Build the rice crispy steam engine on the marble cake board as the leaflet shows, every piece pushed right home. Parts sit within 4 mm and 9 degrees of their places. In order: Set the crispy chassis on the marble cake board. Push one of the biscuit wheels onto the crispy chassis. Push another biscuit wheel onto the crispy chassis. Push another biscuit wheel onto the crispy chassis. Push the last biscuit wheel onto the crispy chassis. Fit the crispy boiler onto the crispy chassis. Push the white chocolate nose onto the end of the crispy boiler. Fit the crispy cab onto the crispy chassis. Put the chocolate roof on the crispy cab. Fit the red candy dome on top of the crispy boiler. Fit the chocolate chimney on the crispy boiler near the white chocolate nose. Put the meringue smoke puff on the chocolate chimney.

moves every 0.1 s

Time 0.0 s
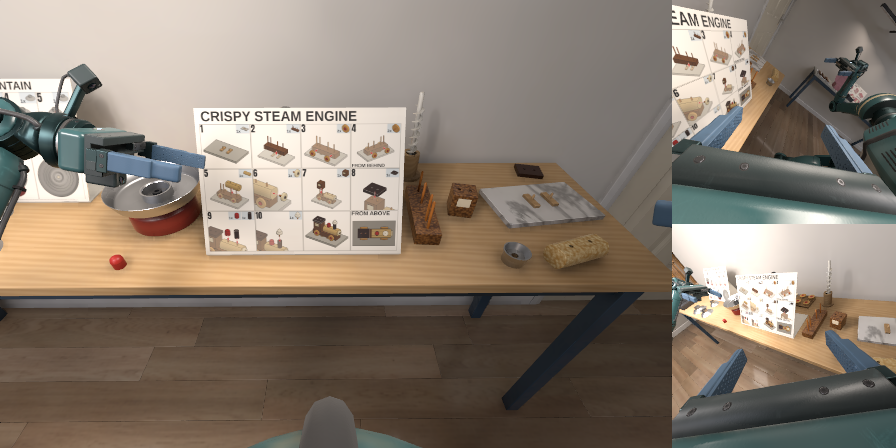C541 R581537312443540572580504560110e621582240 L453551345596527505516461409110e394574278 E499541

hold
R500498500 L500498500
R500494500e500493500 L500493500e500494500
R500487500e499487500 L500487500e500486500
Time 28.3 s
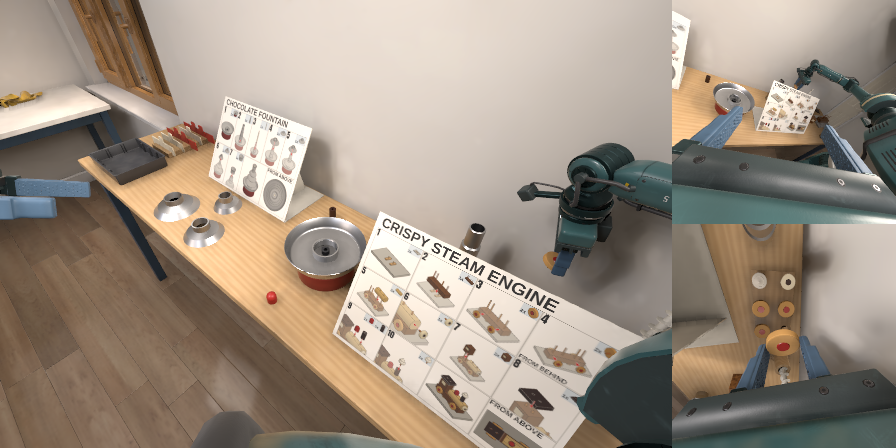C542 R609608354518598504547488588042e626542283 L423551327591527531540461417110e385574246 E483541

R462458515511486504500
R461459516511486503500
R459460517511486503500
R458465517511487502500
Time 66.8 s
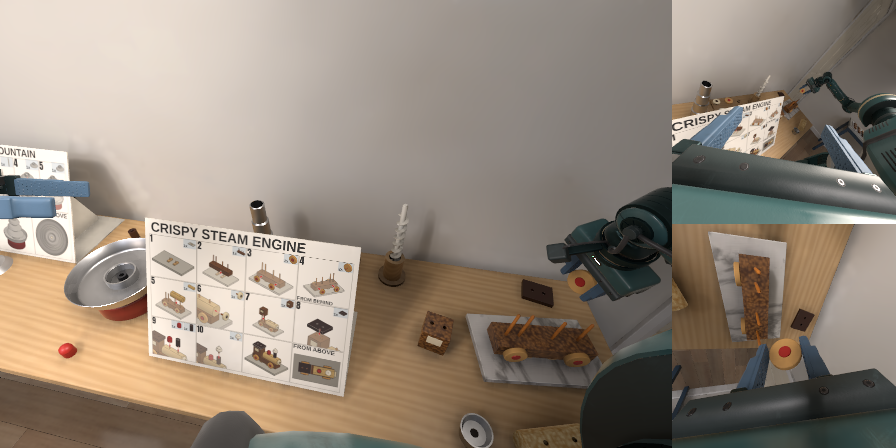C542 R610608339518594529475476594042e626568254 L423551327591527531540461417110e385574246 E483541

B475476575
B474474579
B474475577
B474475574
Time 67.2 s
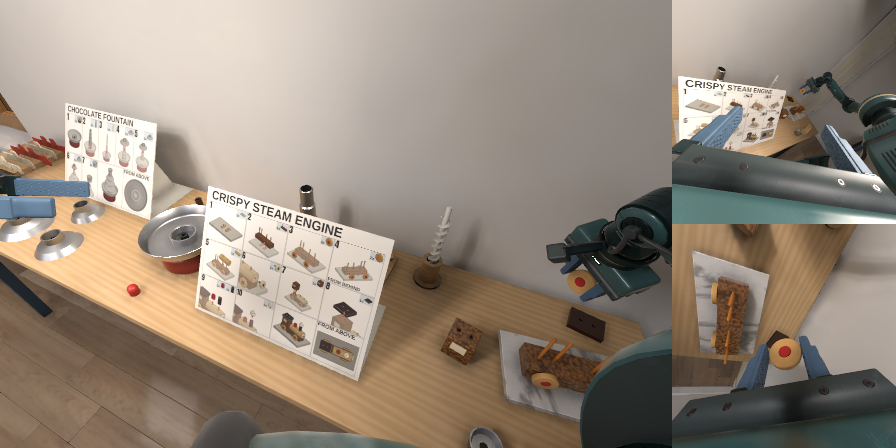C542 R610608339518594529475476594042e626568254 L423551327591527531540461417110e385574246 E483541

B476477570
B479479563
B481482556
B484486545
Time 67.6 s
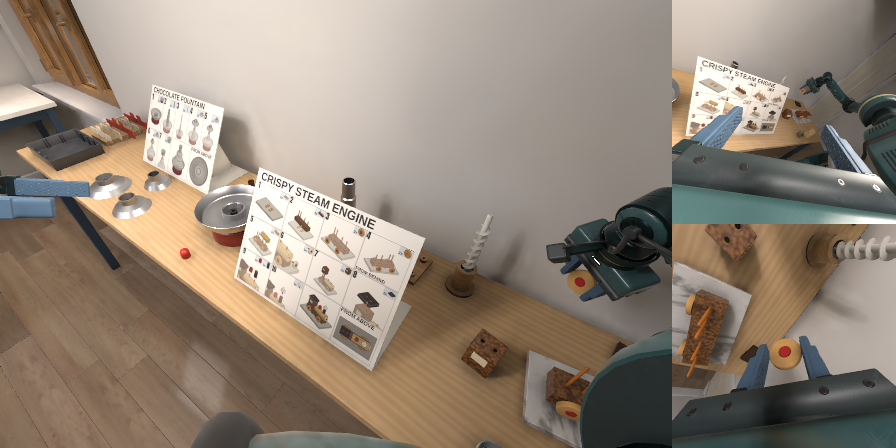C542 R610608339518594529475476594042e626568254 L423551327591527532540461417110e385574246 E483541

B489490532
B494494519
hold
hold
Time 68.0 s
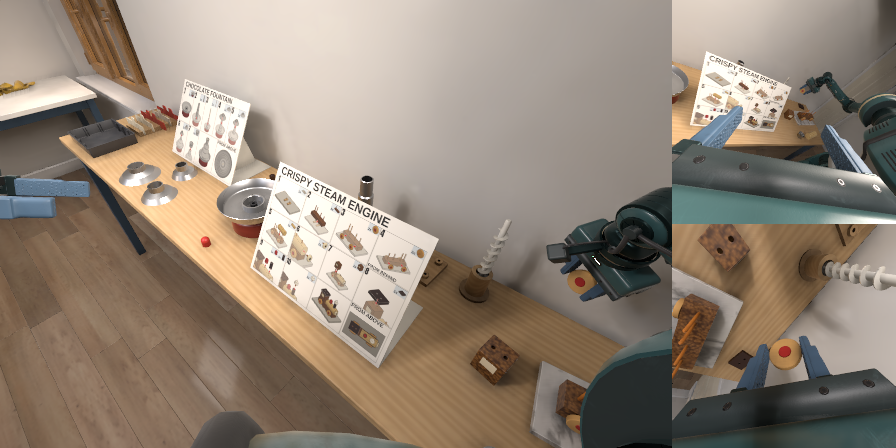C542 R610608339518594529475476594042e626568254 L423551327591527531540461417110e385574246 E483541

hold
hold
hold
R504493496499505502500
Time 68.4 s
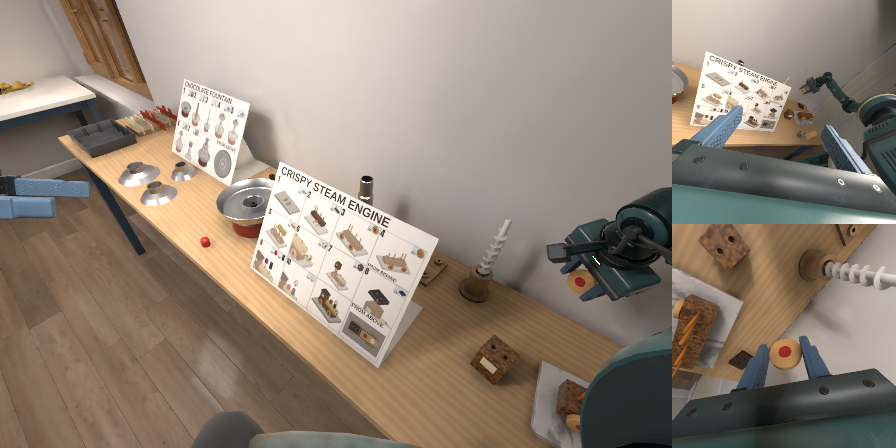C542 R610608339518594529475476594042e626568254 L423551327591527531540461417110e385574246 E483541

R508485493498511504500
R511482490497518506500
R514485489496524507500
R516492489495529508500e502496504
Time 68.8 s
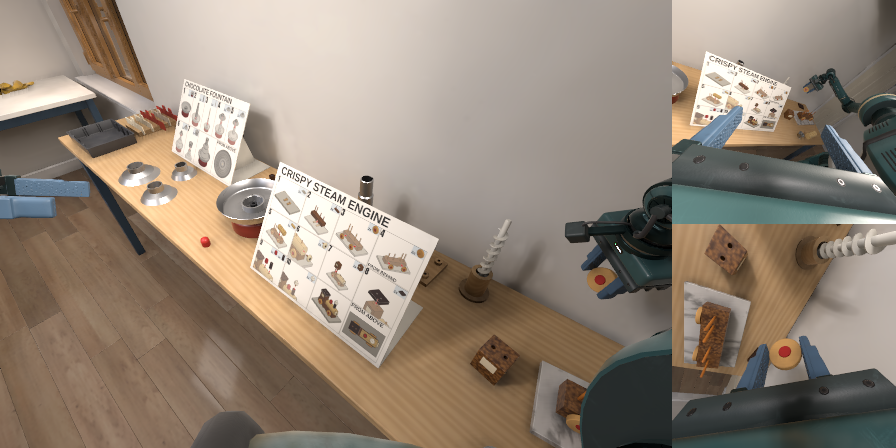C542 R614601335517596521501478598042e626569254 L423551327591527531540461417110e385574246 E483541

R515499490495531508500e504491503
R514507493496531507500e506486501
R513513495497531506500e504491501
R510518497498531505500
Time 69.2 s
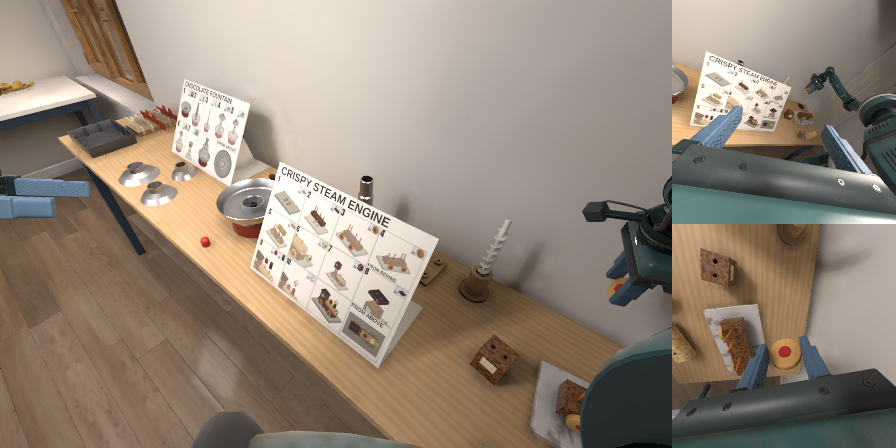C542 R620604332512599508546487588042e627565255 L423551327591527531540461417110e385574246 E483541

R508522498497532504500
R506524499496532503500
R505524500496532502500
R503526499496532501500
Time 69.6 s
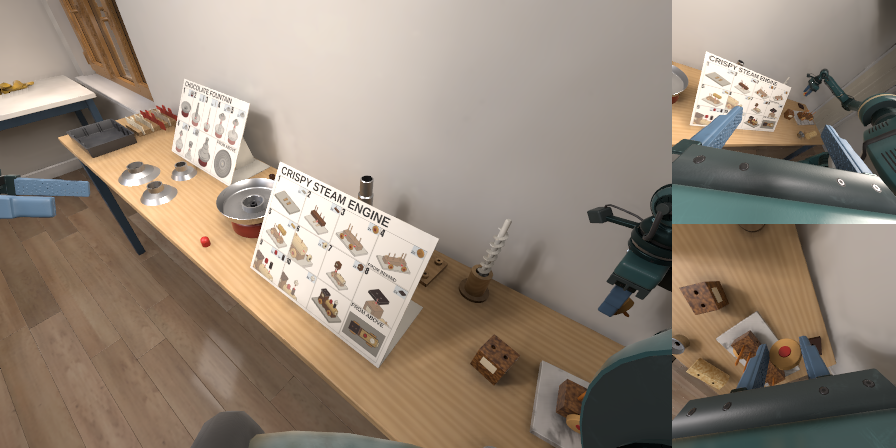C542 R623613332508600498582494558042e626566258 L423551327591527531540461417110e385574246 E483541

R503526498495532500500
R502525496493532499500
R502524494492531499500
R501523491490530497500e499497514
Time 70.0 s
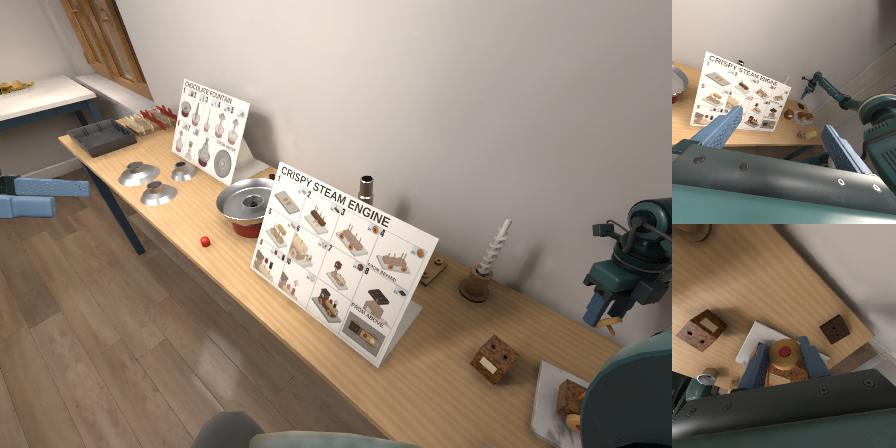C542 R624624330505599485599497515042e625568263 L423551327591527531540461417110e385574246 E483541

R500523489488529496500e499495515
R500522487487529494500e499494517
R499522486486528493500e496499517
R499522484486526492500e495502517
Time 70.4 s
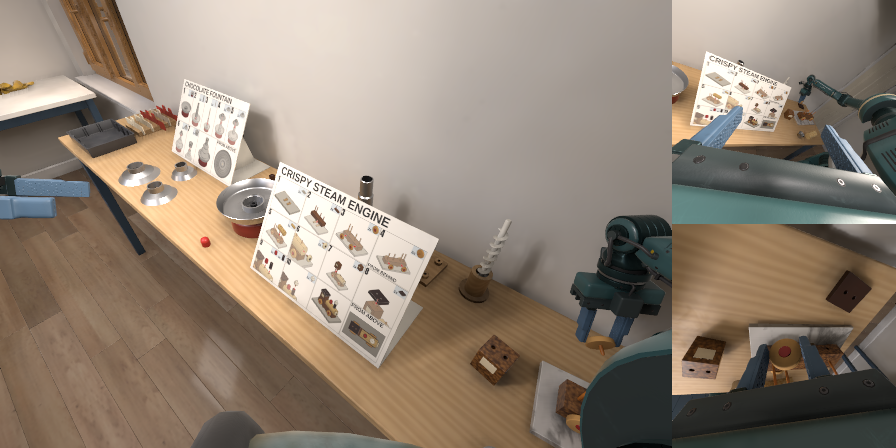C542 R624634325502594465596488474042e624567270 L423551327591527531540461417110e385574246 E483541

R498522483485525492500e491510516
R498521484487520493500e489515513
R497519488490514495500e490512510
R497515492494508497500e494506507
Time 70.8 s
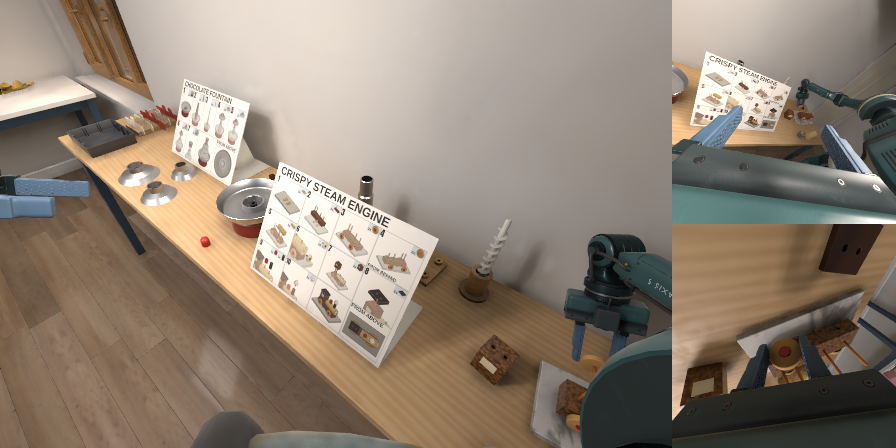C542 R624643318497585448582472451042e620571276 L423551327591527531540461417110e385574246 E483541

R498510496e498501504
R499505499500501499500
R500502500
R500501500
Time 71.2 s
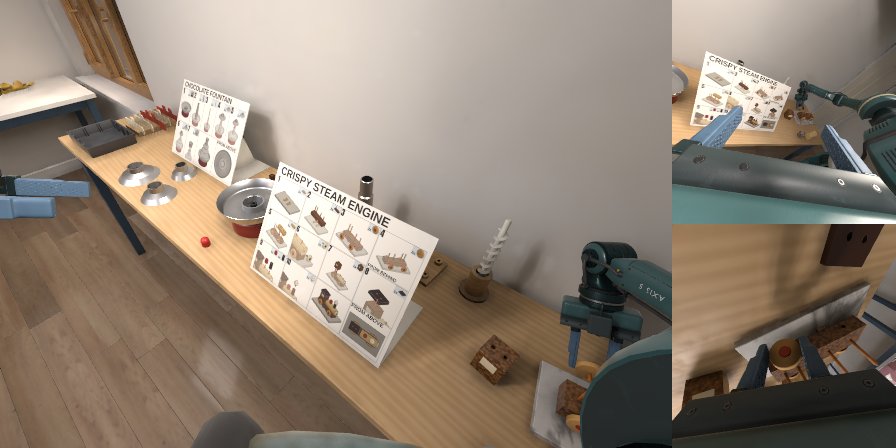C542 R623646317497584447580470448042e620572277 L423551327591527531540461417110e385574246 E483541

hold
hold
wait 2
R498506497499501501500
R497511494499502501500
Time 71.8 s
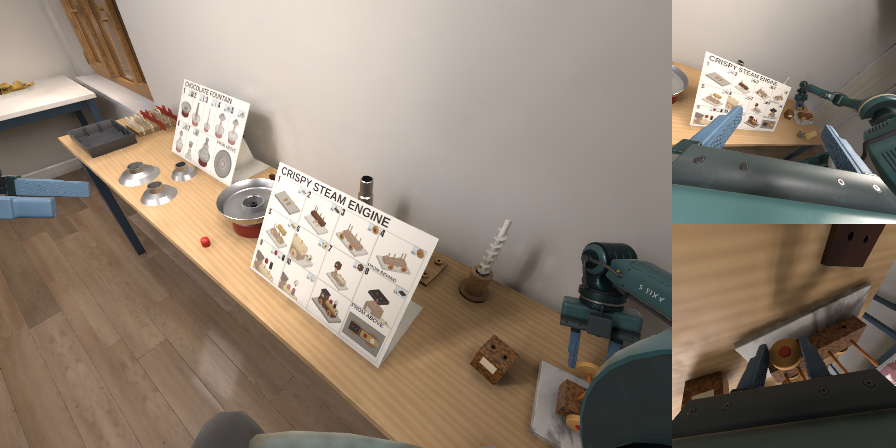C542 R623647317496584446580470448042e619573277 L423551327591527531540461417110e385574246 E483541

R498509496
hold
hold
R500500500
hold
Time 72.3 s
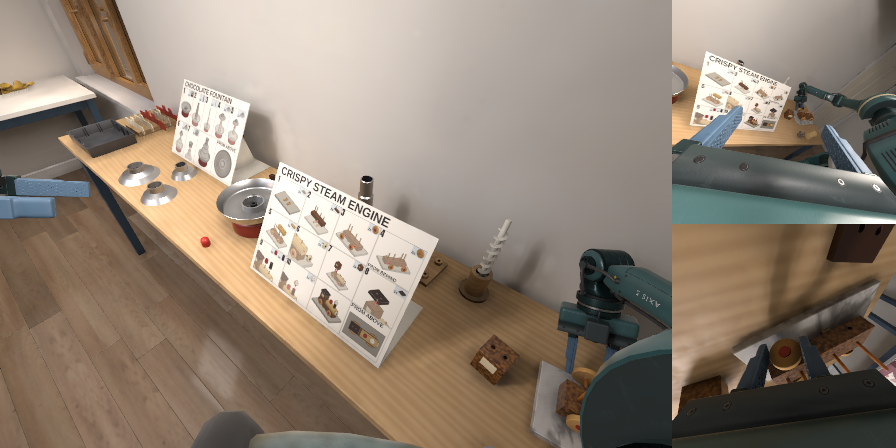C542 R622649316495584446580470447042e619574277 L423551327591527531540461417110e385574246 E483541

R499501498
R499503497
R498503496
R497502495500500499500
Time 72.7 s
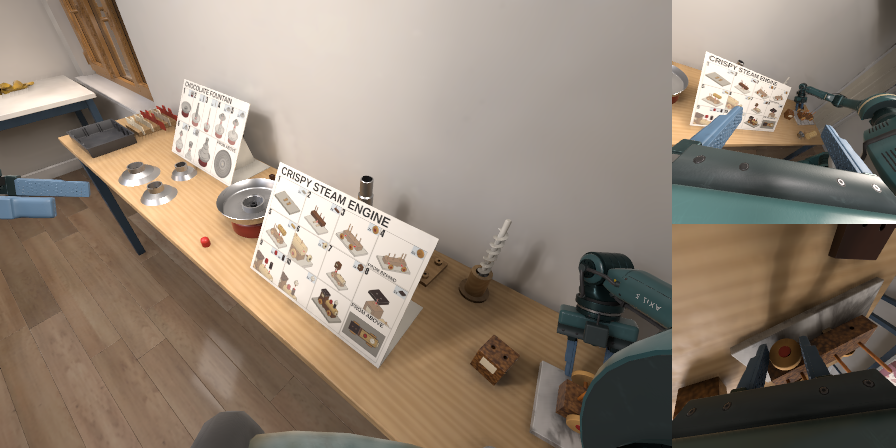C542 R622650314496584446580470447042e619574276 L423551327591527531540461417110e385574246 E483541

R497501495
R497500495
R497500495
R497500496
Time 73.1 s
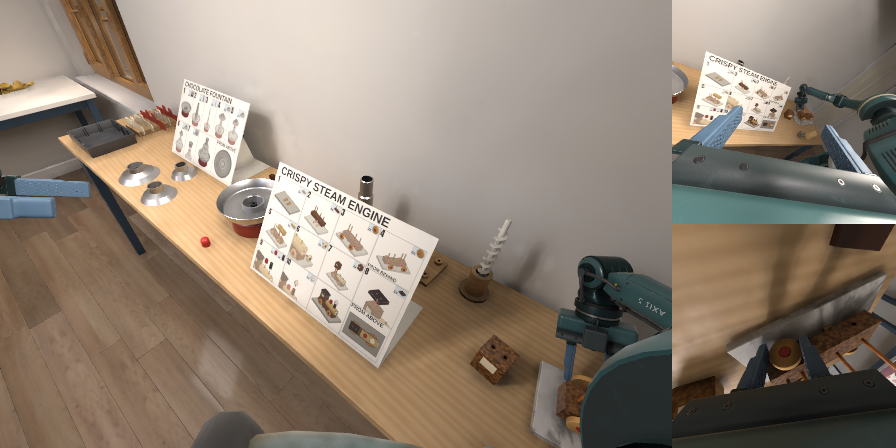C542 R620650313496584446579470447042e620573274 L423551327591527531540461417110e385574246 E483541

R497500495
R500500500500500500500
hold
hold
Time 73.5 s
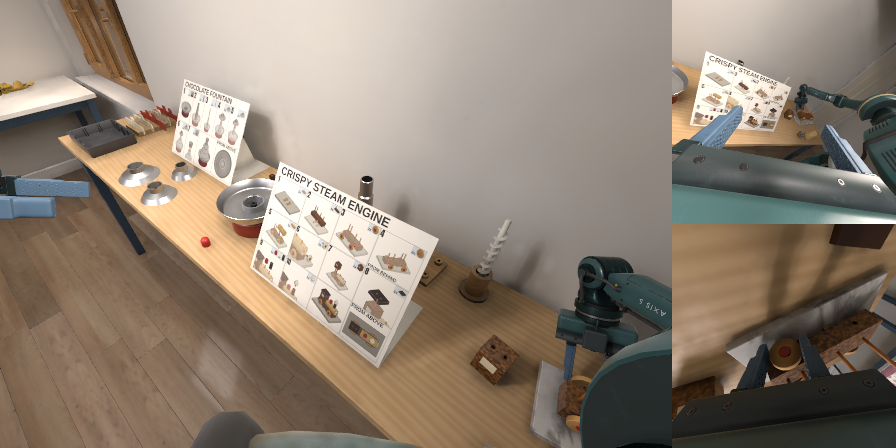C542 R620651313496584447579470447042e620573274 L423551327591527531540461417110e385574246 E483541

R500500500
hold
hold
hold
R500500499
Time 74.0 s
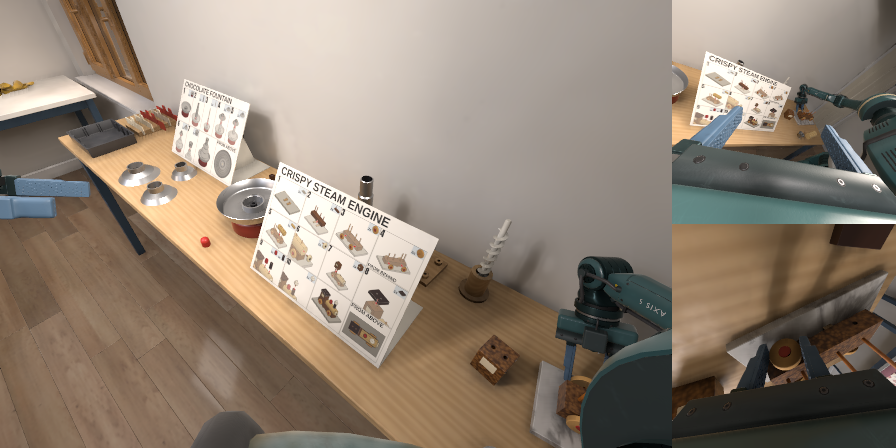C542 R620651313496584447579470447042e620573273 L423551327591527531540461417110e385574246 E483541

R498500497499500501500
R497500495
R496500494499499500500
R497499494
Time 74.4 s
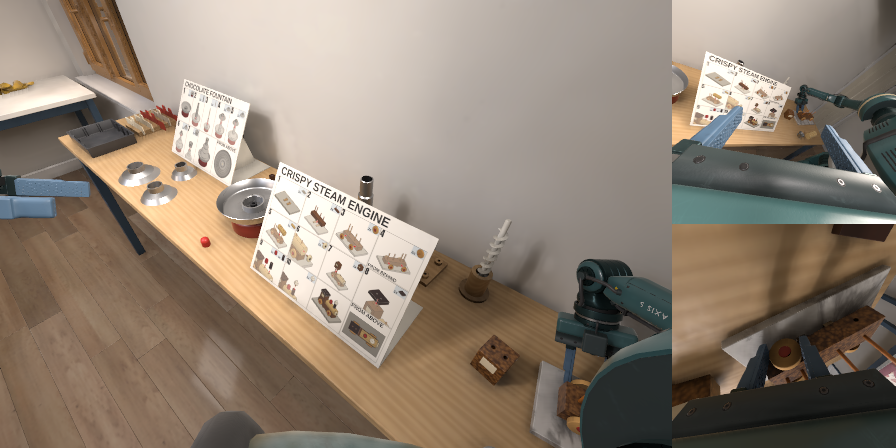C542 R619651310496584446580470448042e621572272 L423551327591527531540461417110e385574246 E483541

R497499495
R497500495500500501500
R497500495
R497500495
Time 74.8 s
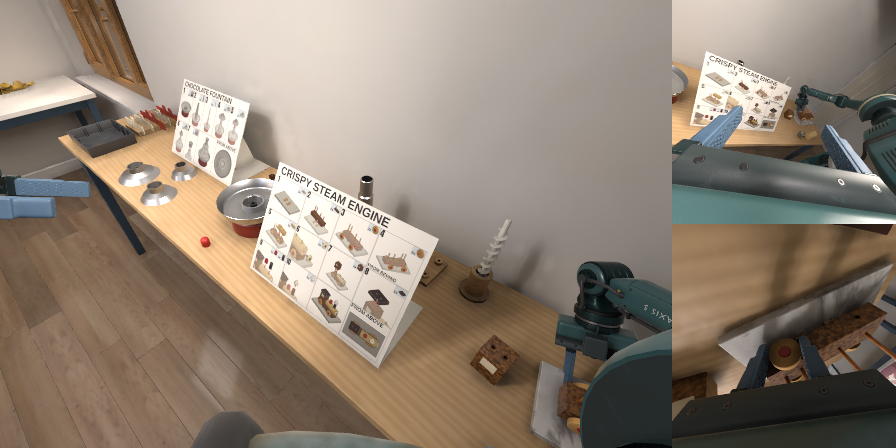C542 R618650309496584446580471448042e622571271 L423551327591527531540461417110e385574246 E483541

R500500500
hold
hold
hold
hold
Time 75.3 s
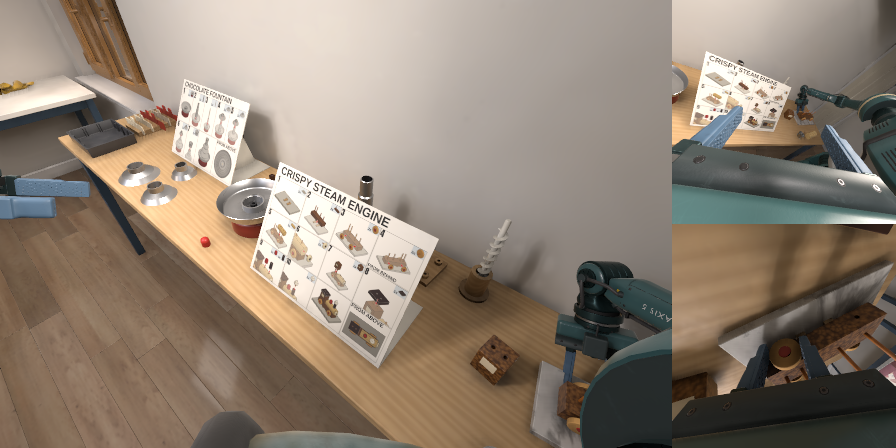C542 R618651309496584446580470448042e621572271 L423551327591527531540461417110e385574246 E483541

hold
R500500500500500500514
hold
hold
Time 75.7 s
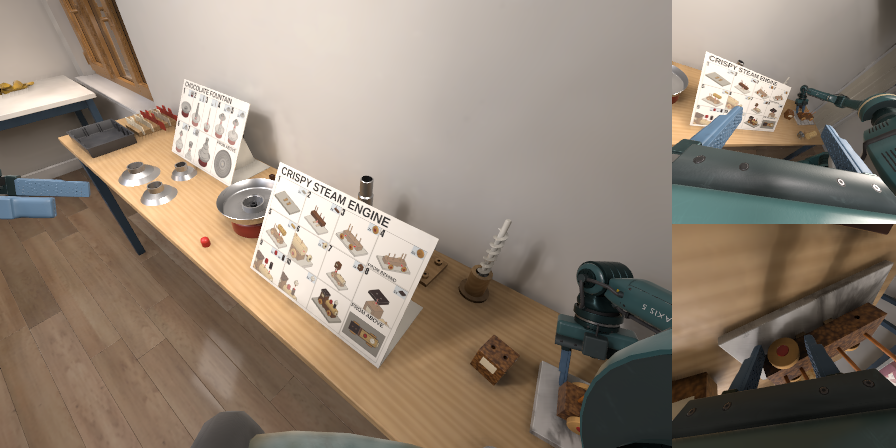C542 R618651309496584446580470448056e622572271 L423551327591527531540461417110e385574246 E483541

hold
R500497502
R500491508501500500500
R500484515504500499500
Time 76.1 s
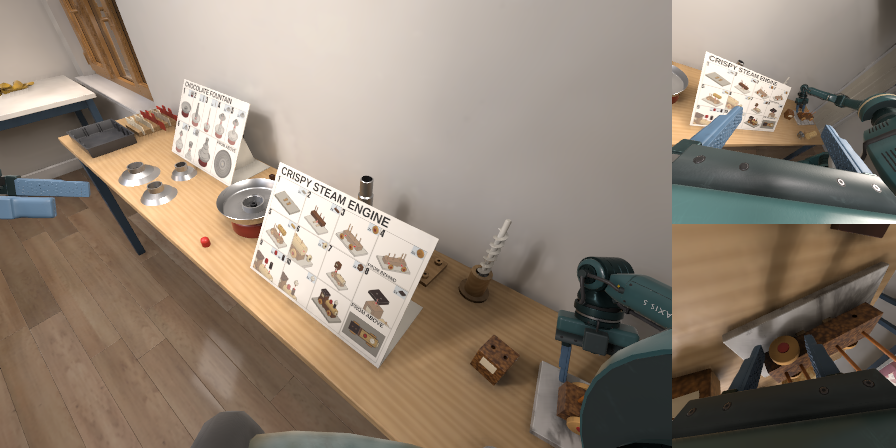C542 R618648312496585447580471448056e622571272 L423551327591527531540461417110e385574246 E483541

R499479521510499498500
R498477524516498496500
R496476524522496494500e515473484
R493478524526495493500e514477475
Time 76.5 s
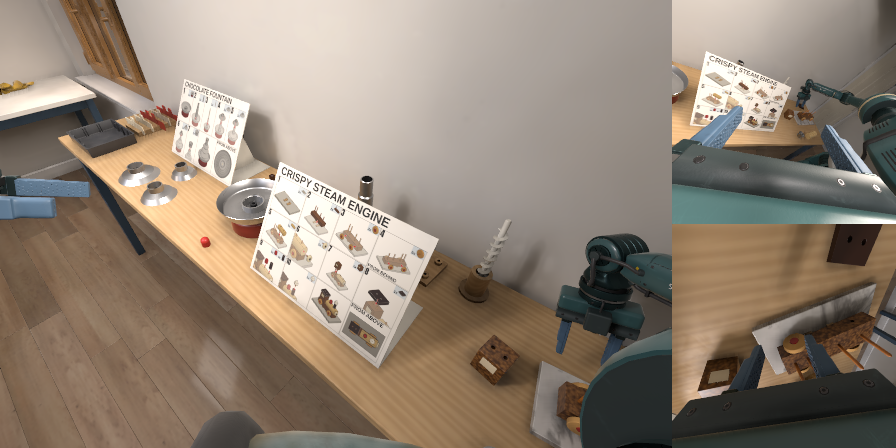C542 R617638321504595470581480445056e626562269 L423551327591527531540461417110e385574246 E483541

R491481523528495493500e509490470
R490484525529495492500e503504469
R490485527528495492500
R490487528526496493500
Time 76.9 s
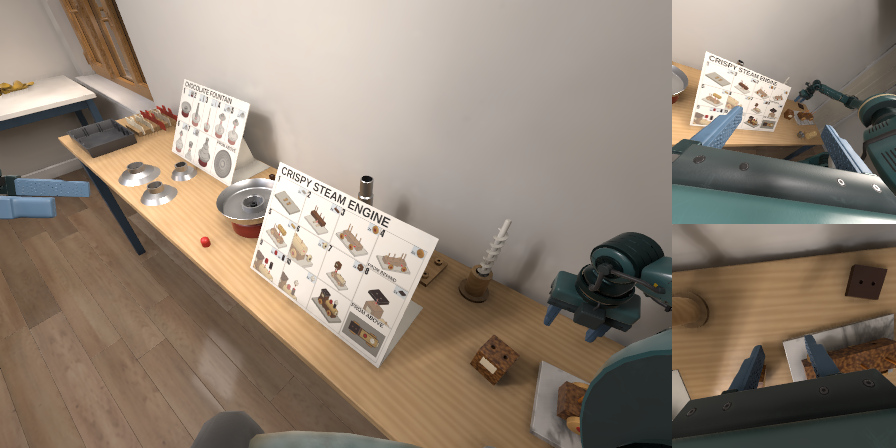C542 R612631332515598512583494445056e628562257 L423551327591527531540461417110e385574246 E483541

R491489526520497495500
R492492520514497497500
R495496511
R499499503502500499500
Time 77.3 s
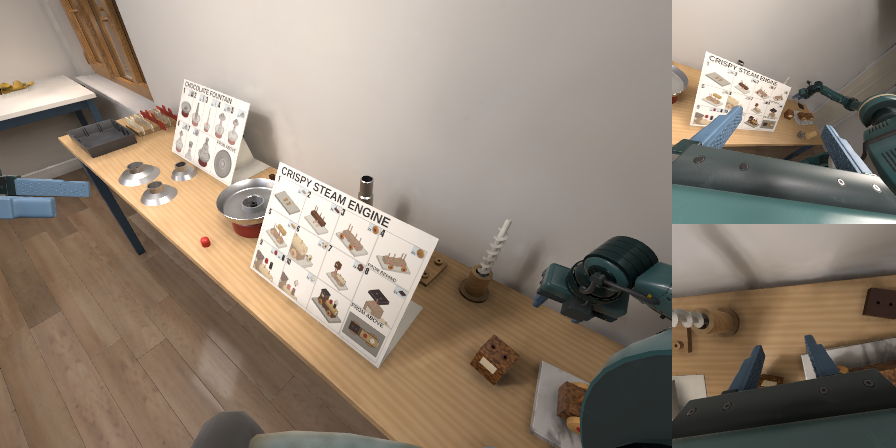C542 R609628339518594529585500447056e628564254 L423551327591527531540461417110e385574246 E483541

hold
hold
R500490499
R500477500
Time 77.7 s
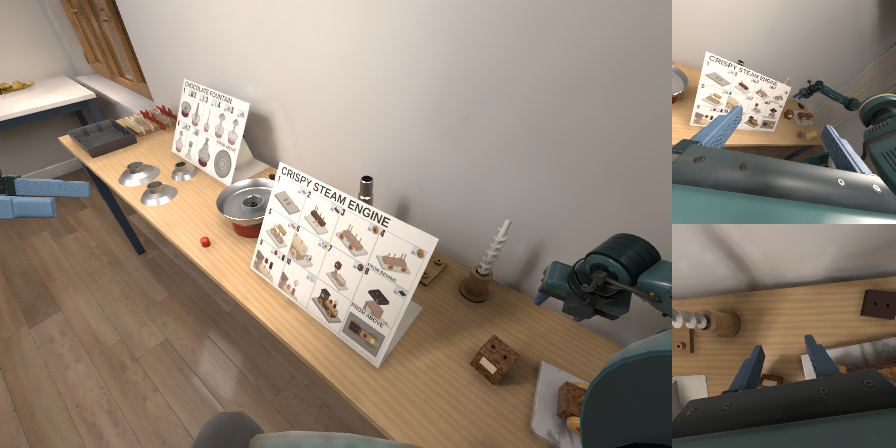C542 R610625339519594529585500447056e628564254 L423551327591527531540461417110e385574246 E483541

R500466500
R499460500
R499458500
R500458501
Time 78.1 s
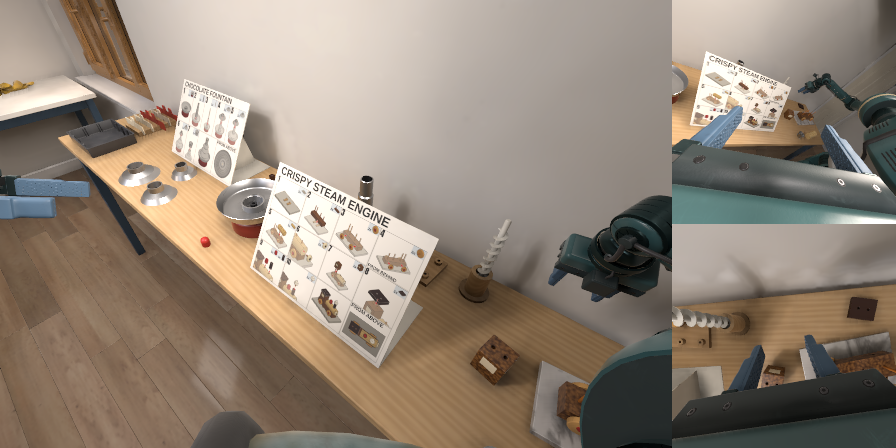C542 R609611339519594529585500447056e628563253 L423551327591527531540461417110e385574246 E483541

R500463501
R500472500
R500485500
hold
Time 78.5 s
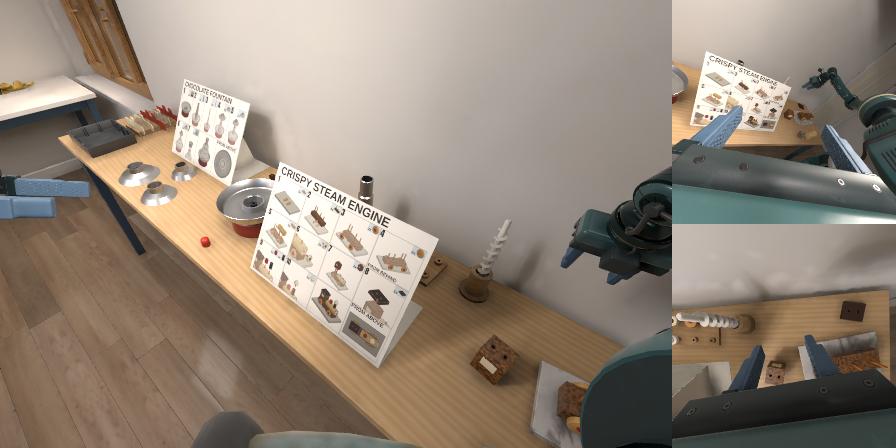C542 R609598339519594529585499447056e629561255 L423551327591527531540461417110e385574246 E483541

hold
R500500500
hold
R498500501500499501500
R493502503500496503500
R485503507501492505500
